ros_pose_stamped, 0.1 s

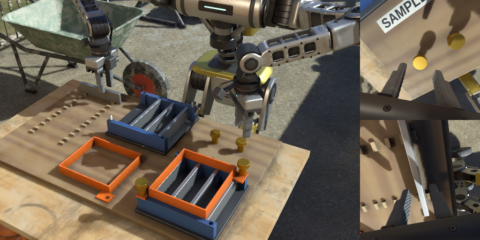R 347 -285 69, 0 0 -100, -100 3 0, 33. L 400 218 97, 0 0 -100, -73 -68 0, 46. Base. Camera 1321 525 781, -72 -39 -57, -47 88 -1
right_pose: {position: {x: 0.3467, y: -0.2846, z: 0.0688}, orientation: {x: -0.697, y: 0.718, z: -0.001, w: 0.001}}
right_gripper: {position: 0.0328}
left_pose: {position: {x: 0.3999, y: 0.2185, z: 0.0970}, orientation: {x: 0.917, y: -0.398, z: 0.000, w: 0.000}}
left_gripper: {position: 0.0462}
base: {forward: 0.0000, left: 0.0000, turn_left: 0.000}

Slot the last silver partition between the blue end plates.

right_pose: {position: {x: 0.3468, y: -0.2856, z: 0.0428}, orientation: {x: -0.696, y: 0.718, z: -0.002, w: 0.001}}
left_pose: {position: {x: 0.3998, y: 0.2185, z: 0.0969}, orientation: {x: 0.917, y: -0.398, z: -0.001, w: 0.000}}
